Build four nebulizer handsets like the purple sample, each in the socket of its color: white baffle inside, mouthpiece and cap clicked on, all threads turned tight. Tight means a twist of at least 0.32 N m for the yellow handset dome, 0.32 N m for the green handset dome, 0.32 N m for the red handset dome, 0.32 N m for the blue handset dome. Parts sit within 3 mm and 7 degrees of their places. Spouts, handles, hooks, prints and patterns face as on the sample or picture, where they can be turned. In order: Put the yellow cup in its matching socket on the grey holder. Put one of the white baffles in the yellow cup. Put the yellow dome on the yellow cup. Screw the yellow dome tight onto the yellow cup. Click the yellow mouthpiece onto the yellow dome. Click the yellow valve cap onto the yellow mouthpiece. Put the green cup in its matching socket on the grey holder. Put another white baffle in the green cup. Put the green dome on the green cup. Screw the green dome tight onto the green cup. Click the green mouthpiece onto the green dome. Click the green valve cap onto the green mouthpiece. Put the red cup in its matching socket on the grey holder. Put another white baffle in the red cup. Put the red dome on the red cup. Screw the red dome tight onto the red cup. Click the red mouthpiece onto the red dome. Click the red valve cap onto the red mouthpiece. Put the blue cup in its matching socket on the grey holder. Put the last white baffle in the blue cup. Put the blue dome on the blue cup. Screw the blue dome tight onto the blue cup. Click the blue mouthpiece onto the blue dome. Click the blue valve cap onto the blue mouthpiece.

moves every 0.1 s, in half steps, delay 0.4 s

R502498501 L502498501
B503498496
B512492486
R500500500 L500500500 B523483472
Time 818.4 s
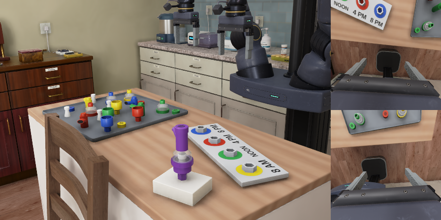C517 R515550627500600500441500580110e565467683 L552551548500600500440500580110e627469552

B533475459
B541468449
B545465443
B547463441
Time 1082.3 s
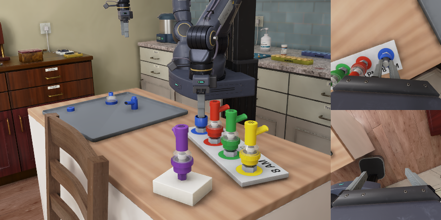C517 R441549727500600500475500597110e511467751 L521589510500600500510500599029e556488566

hold
L498480504500498500532
L493460510
L474446532498494501500
L454444555500490500500
L440456570500486500500
L433472578500482500500
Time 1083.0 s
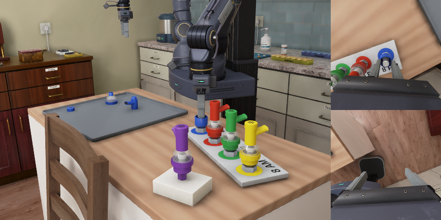C517 R441549727500600500475500597110e511467751 L520586511500600501509499600030e556486568

L432482582500478500500
L430488583500476500500
L430494583501476502500
L430498583501476502500
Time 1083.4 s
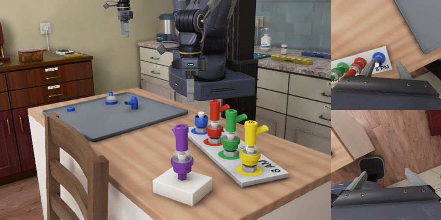C517 R441549727500600500475500597110e511467751 L510576523500600500501500600062e551478577

L430498580500478500500
L427500583500478500500e480506487
L429502581501476502500e477512480
L430504580503476500500
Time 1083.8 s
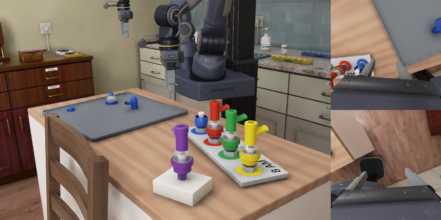C517 R440549727500600500475500597110e511467751 L494574541500600500483500599062e547475581

L430504583501476502500
L430506583500476500500
L430508583500476500500
L430510580501476502500
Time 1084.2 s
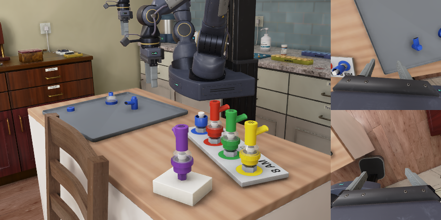C517 R440549727500600500475500597110e511467751 L478575558500600500466500594062e541477578

L432512579501476502500
L432514579501476502500
L430518580501476502500e419532499
L432522579500478500500e415534504
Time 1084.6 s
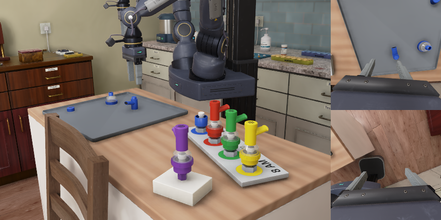C517 R440549727500600500475500597110e511467751 L462577577501600500450501587062e529481574

L440530570500482500500e420532510
L454536555501486502500e435530514
L471536535501490502500e454524509
L488530517e472518503
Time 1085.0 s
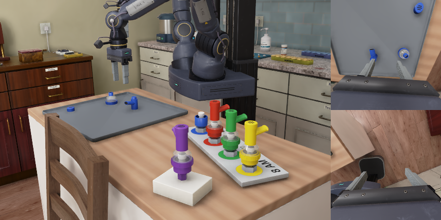C517 R441549727500600500475500597110e511467751 L446581594500600500435500576062e511488574

L496514505500498503500e489508498
L501504502
L503498500500500500500
hold
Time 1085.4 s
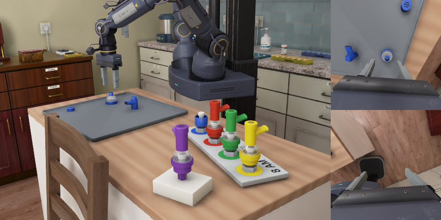C517 R440549727500600500475500597110e511467751 L437588604501600500428500570062e500493577

hold
hold
hold
L504500499
